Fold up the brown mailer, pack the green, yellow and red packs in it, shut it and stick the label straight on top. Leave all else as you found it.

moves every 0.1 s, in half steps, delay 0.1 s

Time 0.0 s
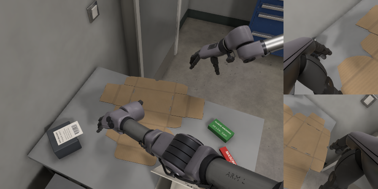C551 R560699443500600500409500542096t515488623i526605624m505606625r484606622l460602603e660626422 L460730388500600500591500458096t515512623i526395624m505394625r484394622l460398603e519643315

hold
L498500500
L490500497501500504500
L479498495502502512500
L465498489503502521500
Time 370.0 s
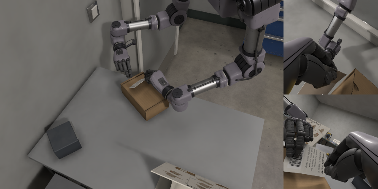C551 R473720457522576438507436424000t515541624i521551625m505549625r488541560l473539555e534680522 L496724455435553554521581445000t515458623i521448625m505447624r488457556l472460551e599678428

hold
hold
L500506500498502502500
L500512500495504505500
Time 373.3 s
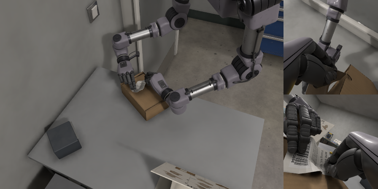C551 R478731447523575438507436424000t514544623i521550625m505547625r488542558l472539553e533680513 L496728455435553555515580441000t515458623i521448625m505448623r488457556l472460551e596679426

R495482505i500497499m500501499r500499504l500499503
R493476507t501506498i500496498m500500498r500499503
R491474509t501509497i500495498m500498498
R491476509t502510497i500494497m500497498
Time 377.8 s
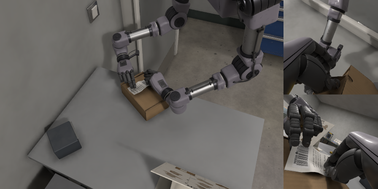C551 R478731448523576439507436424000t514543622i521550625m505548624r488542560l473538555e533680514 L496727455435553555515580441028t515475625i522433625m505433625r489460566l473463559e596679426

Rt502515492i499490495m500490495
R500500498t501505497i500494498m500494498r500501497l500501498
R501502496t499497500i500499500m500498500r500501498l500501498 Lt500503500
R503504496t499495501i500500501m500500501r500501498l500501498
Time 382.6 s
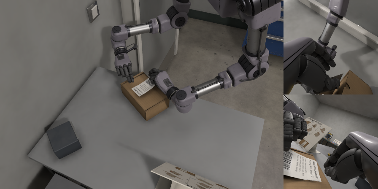C551 R475722451523576439507436424000t514540623i521550625m505549624r488541560l473538555e534680517 L502726455434553554516580441027t515475625i522433625m505433625r489460566l473463559e602677426

L484504502
L490504500
L490504498t500501499
L492504501
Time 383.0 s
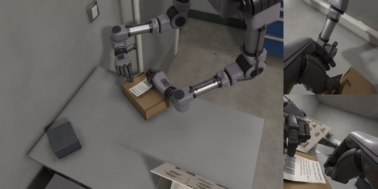C551 R475722451523576439507436424000t514540623i521550625m505549625r488541560l473538555e534680517 L498727456433553552517580442027t515475625i522433625m505433625r489460566l473463559e600678428

Rt500502499 Lt501501499
Lt501500500
hold
Ri500502500
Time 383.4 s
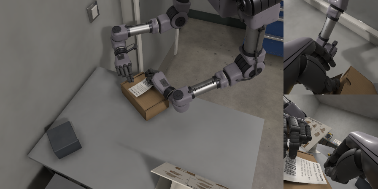C551 R475722451523576439507436424000t514540623i521549625m505549625r488541560l473538555e534680517 L498727456433553552517580442028t515475624i522433625m505433625r489460566l473463559e599678428

R505502495i500502500
R515508484i500502500
R526514474i500502500
R531516468i500502500 L500500498
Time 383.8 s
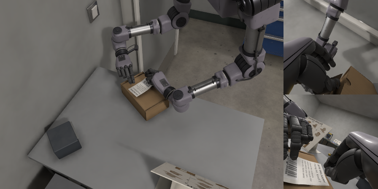C551 R477723449523575439507436424000t514540623i521549625m505549625r488541560l473538555e535680515 L498727456433553552517580442027t515475624i522433625m505433625r489460566l473463559e599678428

R526520474i500502500
R515526484t500502500i500502500 Lt499499501
R507528493
R503524496
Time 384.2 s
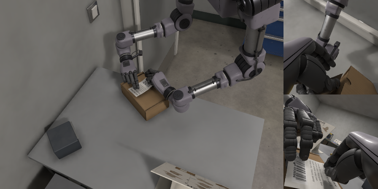C551 R482728444523575439507436424000t514540623i521549625m505549625r488541560l473538555e539680511 L498727456433553552517580442027t515475625i522433625m505433625r489460566l473463559e599678427

R500520498t500502499
R500518500
R500516500t501510496i500496498m500494497
Rt502521489i499488494m500488493l500500499 Lt501500499
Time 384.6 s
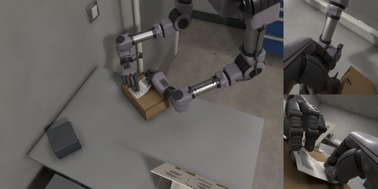C551 R482731444523575438507435424000t515543622i521551626m505550625r488541560l473538555e537680511 L497727456433553552517580442027t514475625i522433625m505433625r489460566l473463559e599678427

R502512498t502518492i499486494m500487494r500501499 Lt501500499
Rt502513495i499490496m500490496
Rt502508498i499493497m500493498
Rt501502500i500495498m500495499r500499501 L504500501
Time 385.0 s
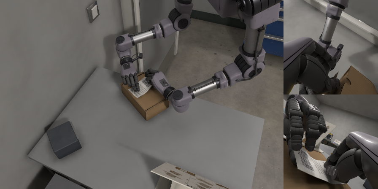C551 R482731443523575438508435424000t514544622i521550626m505549625r488542560l473538554e537680511 L497727456433553552517580442027t515475624i522433625m505433625r489460566l473463559e599678427

Rt501502500m500496499r500499502l500500501 L510498503
Rl500500502 L515498508t500499500
Rr500500502 L519498509
Rt501503500 L515496508
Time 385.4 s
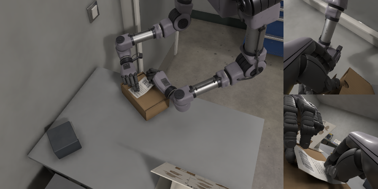C551 R482731444523575438508435424000t514544622i521552626m505549625r489541561l473538555e537680511 L500727457433553552517579442026t515474624i522433625m505433625r489460566l473463559e600678428

Ri499492497 L508498503
L504500501
hold
Rm500495498
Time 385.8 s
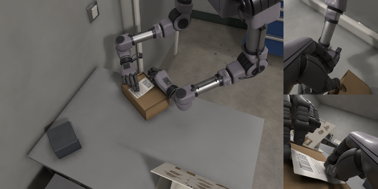C551 R482731444523575438508435424000t514545622i521552626m505550625r489541562l473538556e537680511 L501727458433553552517580442026t515474624i522433625m505433625r489460566l473463559e602677429

hold
Rl500500501
L514498504
L531494511
L546482501
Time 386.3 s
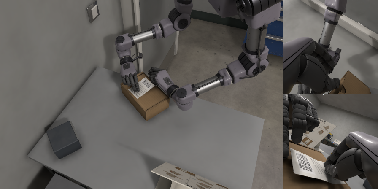C551 R482731444523575438508435424000t515545622i521552626m505550625r489541562l473538557e537680511 L503726458433553552517580442026t515474624i522433625m505433625r489460566l473463559e603677430

L554468480
L556462466
L556460466
L538472477
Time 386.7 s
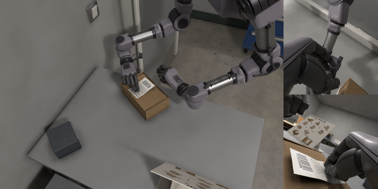C551 R482731444523575438508435424000t515545622i521552626m505550625r489541562l473538557e537680511 L514720454433553552518579442026t515474624i522433625m505433625r489460566l473463559e614673428

hold
hold
hold
R504510499502504498500
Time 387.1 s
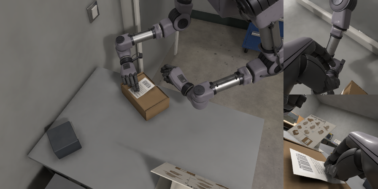C551 R482731444523575438508435424000t515545622i521552626m505550625r489541562l473538557e537680511 L517717453433553552517579442026t515474624i522433625m505433625r489460566l473463559e619670425

R504508499502508498500
R504508499502510498500
R504508499500510500500
hold
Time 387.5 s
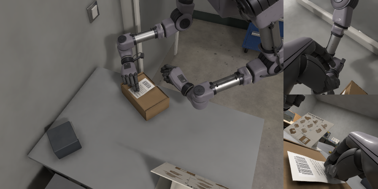C551 R482731444520575437503436424000t514545623i521552626m505550626r489541562l473538557e539680511 L517717453433553552517580442026t515474624i522433625m505433625r489460566l473463559e619671425

hold
R502496498502500498500 L518490489t500503500i500497500m500498500
R508484501 L538480479t500506500i501494500m500494500
R530484515500492500500t501504499i500495498m500497498 L548476475t500509500i501491500m500491500
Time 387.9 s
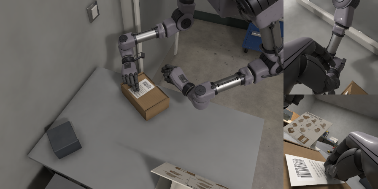C551 R482730444519576437502436423000t514543623i521551626m505549625r489541562l473538557e541681512 L519716451433553552517580442028t515475624i522432625m505432625r489460566l473463559e620670423

R546498531500486500500t501506498i500495498 L544478476t500510500i501490500m500490500
R534514527500488500500t502507498i500494498m500497498l500500499 L542478478
R513522510t502508497i499493497m500496497 L542478476
R500518500t502509497i499492497m500495497r500500499 L540476474
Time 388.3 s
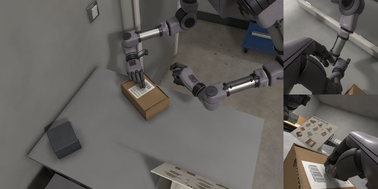C551 R489731448523575439507436424000t515544623i521552626m505549625r489541562l473538557e545681514 L529711446433553552518579442049t515485624i523421625m505421625r489460566l473463559e630664414

R498512500t501509497l500500499 L540478478
R500510500t501502499i499491497m500494498 L524486488
R500508500m500494499 L509496495
R500496500r500500501l500500501
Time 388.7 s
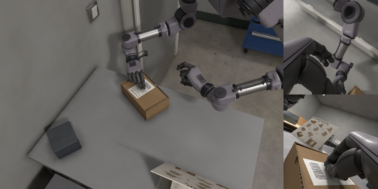C551 R489732448523575438508435424000t515546622i521553626m505550625r489541561l473538555e544681514 L535707442433553552517579442050t515486624i523421625m505421625r489460566l473463559e637657404

R504486503
R525486520
R543494535t501506499i500495498m500498498
R538512530t501507498m500498497
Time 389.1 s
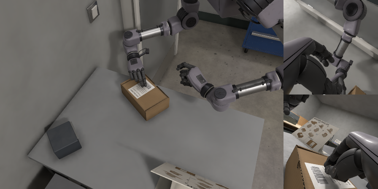C551 R492729451523576439507436424000t515543623i521551626m505548626r489541562l473538556e548681516 L535707442433553552517580442050t515486624i523421625m505421625r489460566l473463559e637657404

R515520510t501508497i500494497m500497497
R500520500t501509497i499492497r500500499l500500499
R498512500t501509497m500495497
Rt501502500m500495499
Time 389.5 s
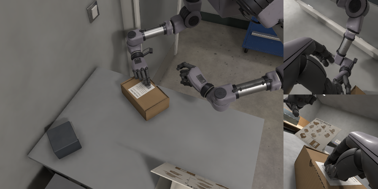C551 R495732453523575438507435424000t515546622i521553626m505550625r489541562l473538556e551682519 L535707442433553552517580442050t515486624i523421625m505421625r489460566l473463559e637657404

hold
Rr500500501l500500501
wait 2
R500498500
R503486496
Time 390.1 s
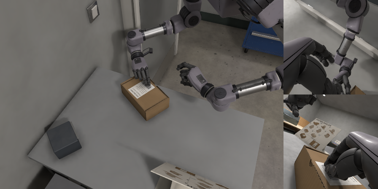C551 R495732453523575438508435424000t515545623i521553626m505550626r489541562l473538557e551682519 L535707442433553552517580442050t515486624i523421625m505421625r489460566l473463559e637657404

R508484473t501502499i499493498m500497498
R513492455i500495498m500499498
R510508463t501505498m500498498
R504520486t501507497i499493497m500497497
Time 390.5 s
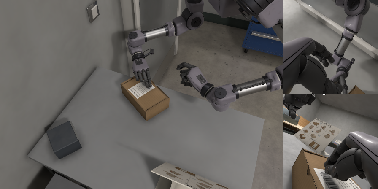C551 R497730447523575438507435424000t515543624i521551626m505549625r489541562l473538557e553681514 L535707442433553552517579442050t515486624i523421625m505421625r489460566l473463559e637657404

R500518500t501510497m500496498
R500514502t501510496i499493497m500495497r500500499l500500499
R500512500t501507498i499490497m500493498
R500508500t501503500i499492498m500495499
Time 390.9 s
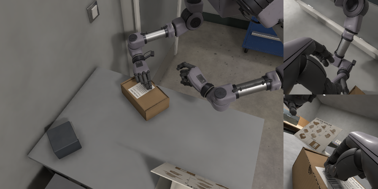C551 R497732447523575438507435424000t515545623i521552626m505550625r489541562l473538556e553681513 L535707442433553552517580442050t515486624i523421625m505421625r489460566l473463559e637657404

R500498500
R497486495t501503499r500500501l500500501
R480486483t501500500i500497499m500500499
R458490467t501501499i500498499r500499502l500499502
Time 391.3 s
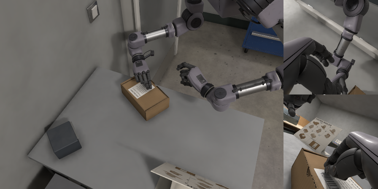C551 R497730446523575439507436424000t515542624i521550626m505548625r489541562l473538556e553681513 L535707442433553552517580442050t515486624i523421625m505421625r489460566l473463559e637658404

R448494458t501504499i500497499m500500499
R449496460t501508497i500495498m500497498
R469510475t501510497i500495498m500496498r500500499l500500499 L500500500
R489520492
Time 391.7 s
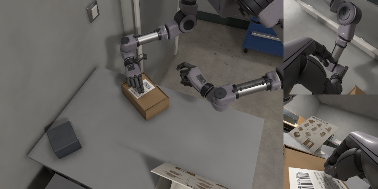C551 R487729438523575439507436424000t514542624i521550625m505549625r489540564l473538558e543680507 L535707442433553552517579442050t515486624i523421625m505421625r489460566l473463559e637657404

R500520500t501506498i500497498m500498499r500500497l500500498
R502514500t500499500i500499500m500501500r500501498l500501498
R502512500t500503498i500495498m500495498r500501499l500501499
R502510500t500502499i499492497r500500501
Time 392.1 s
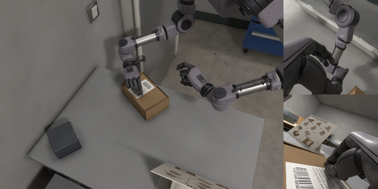C551 R486731438523575438507435424000t515545623i521553626m505550625r489541561l473538555e540680506 L535707442433553552517580442050t515486624i523421625m505421625r489460566l473463559e637657404

R502498500l500500501
R499486504
R489484521t501504499m500497498r500500501
R474492538t501507498i500495498
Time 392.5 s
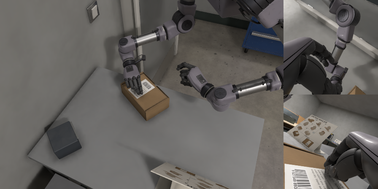C551 R486729438523575439507436424000t515542623i521551626m505548625r489540562l473538556e541680506 L535707442433553552517580442050t515486624i523421625m505421625r489460566l473463559e637658404

R464498547t501508498i500494498m500498498
R467500545t501509497m500497498r500500499
R481510530t501510497i499493497m500496498
R494522511t502510496i499492496m500495497
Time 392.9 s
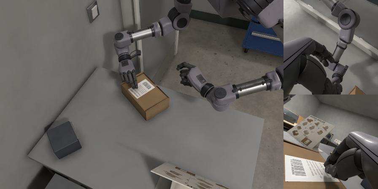C551 R479729448523576439507436424000t515544623i521552626m505549625r489541562l473538556e536680513 L535707442433553552517580442050t515486624i523421625m505421625r489460566l473463559e637657404

R500520500t502511496i499491496l500500499
R500512500t501502499i500495498m500499499r500500497l500500498
R500512500t500502499i499491497m500495499r500501498
R500508500i499490497m500494499r500501500
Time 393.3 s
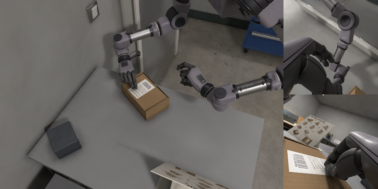C551 R479731448523575438507435424000t515546623i521554626m505550625r489541560l473538555e534680514 L535707442433553552517580442050t515486624i523421625m505421625r489460566l473463559e637657404

R500496500r500500502l500500501
R504486503l500500502
R524486516t501504499i499492497m500497498r500499502
R544494533t501507498i500495498r500500501
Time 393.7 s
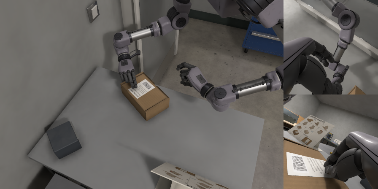C551 R479729449523575438507436424000t515542623i521551626m505548625r489541561l473538556e535680514 L535707442433553552517580442050t515486624i523421625m505421625r489460566l473463559e637658404

R554502543t501508498m500498498
R551502540t501509497i500494498m500497498
R531512525t501510496i499493497m500496497r500500499
R513522510t501509497
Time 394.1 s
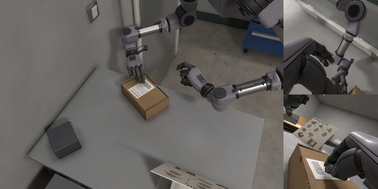C551 R490730457523576439507436424000t515544623i521552626m505549625r489541562l473538556e546682521 L535707442433553552517580442050t515486624i523421625m505421625r489460566l473463559e637657404

R500520500t502510496i499491496l500500499
R498512500t500502499i500495498m500499499r500500497l500500498
Rt500502499i499491497m500495499r500501498
R500510498i499490497m500494499r500501500
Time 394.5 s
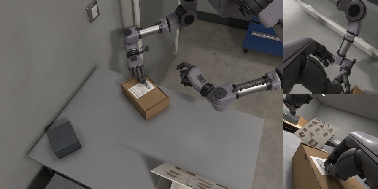C551 R490732457523575438507435424000t515546622i521554626m505550624r489541560l473538555e546682522 L535707442433553552517580442050t515486624i523421625m505421625r489460566l473463559e637657404

Rr500500502l500500501
Rl500500502
Rr500499502
hold
R500506500
R501480504
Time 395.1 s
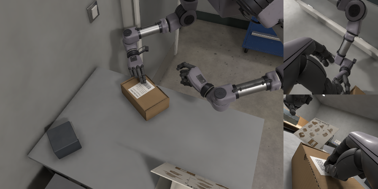C551 R490732457523575438508435424000t515545623i521553626m505549625r489541562l473538556e546682522 L535707442433553552517580442050t515486624i523421625m505421625r489460566l473463559e637657404

R502452514
R507438544t501498500i500500499m500504500r500500501l500500501
R515444577t500486501i501513501m500513500r500500503l500499502
R520450594t500478501i502522500m500525501r500500503l500499503
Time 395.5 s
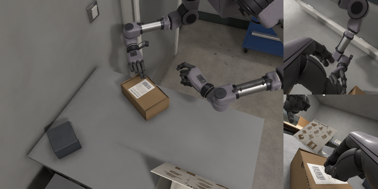C551 R490724461523576439507436424000t515542624i521551626m505548625r489540563l473538556e550682527 L535707442433553552517579442050t515486624i523421625m505421625r489460566l473463559e637657404

R519450598t500479501i502519500m500519500
R518450596i501513499m500515500r500500501
R517454590t500495500
R511470558
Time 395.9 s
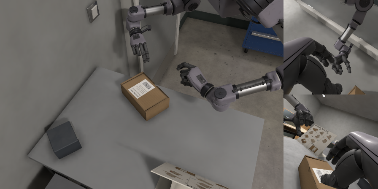C551 R494713481523576439507436423036t515521625i523572626m505571625r489540566l473537559e553677552 L535707442433553552517580442050t515486624i523421625m505421625r489460566l473463559e637657404

R505488523
hold
hold
hold
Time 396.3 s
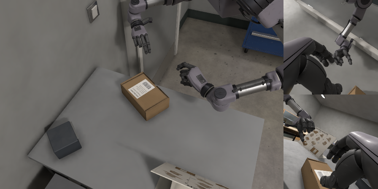C551 R496709488523575439507436424040t515519625i523574625m505574625r489540566l473537559e553672563 L535707442433553552517580442050t515486624i523421625m505421625r489460566l473463559e637657404

hold
hold
hold
hold
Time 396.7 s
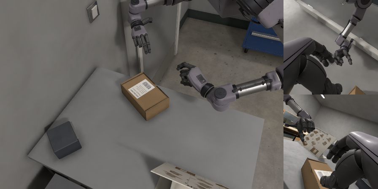C551 R496709488523575439507436424040t515519625i523574625m505574625r489540566l473537559e553672563 L535707442433553552517580442050t515486624i523421625m505421625r489460566l473463559e637657404

hold
hold
hold
hold
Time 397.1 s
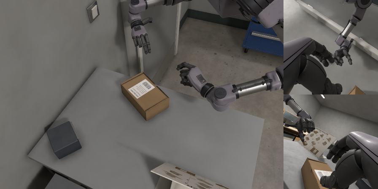C551 R496709488523575439507436424040t515519625i523574625m505574625r489540566l473537559e553672563 L535707442433553552517580442050t515486624i523421625m505421625r489460566l473463559e637657404

done
